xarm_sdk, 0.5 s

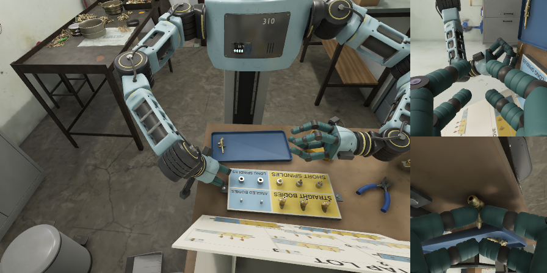R 477 -110 11, -47 28 -84, -50 -86 0, 1, tips 19 -8 109, 19 9 110, -19 6 108, -19 -7 108. L 450 104 125, -1 -100 0, 0 0 -100, 14, tips 19 15 131, 19 -15 131, -19 -16 131, -19 16 131. Base. Camera 845 -66 567, -67 -11 -74, -10 99 -6
right.set_servo_cartesian([476.9, -109.7, 11.2, -179.8, 33.1, -30.1])
right.set_gripper_position(7)
right.move_thumb(18.6, -8.1, 109.4)
right.move_index(18.6, 9.0, 109.6)
right.move_middle(-18.6, 6.4, 108.0)
right.move_ring(-18.6, -6.6, 108.1)
left.set_servo_cartesian([449.5, 104.3, 125.1, -90.1, 0.2, 179.4])
left.set_gripper_position(108)
left.move_thumb(18.9, 15.0, 131.0)
left.move_index(18.6, -15.4, 130.9)
left.move_middle(-18.6, -15.7, 131.1)
left.move_ring(-18.6, 15.8, 131.0)
base.move(0.0, 0.0, 0.0)

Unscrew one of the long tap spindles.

right.set_servo_cartesian([471.5, -87.3, 67.6, -180.2, 31.5, -41.7])
right.set_gripper_position(0)
right.move_thumb(18.6, -5.1, 108.3)
right.move_index(18.6, 4.0, 106.5)
right.move_middle(-18.6, 4.3, 106.7)
right.move_ring(-18.6, -4.5, 106.7)
left.set_servo_cartesian([450.1, 104.4, 124.3, -90.2, 0.2, 179.3])
left.set_gripper_position(112)
left.move_thumb(18.9, 15.8, 131.0)
left.move_index(18.6, -15.8, 131.0)
left.move_middle(-18.6, -15.4, 131.5)
left.move_ring(-18.6, 14.9, 130.9)
base.move(0.0, -0.1, 0.0)
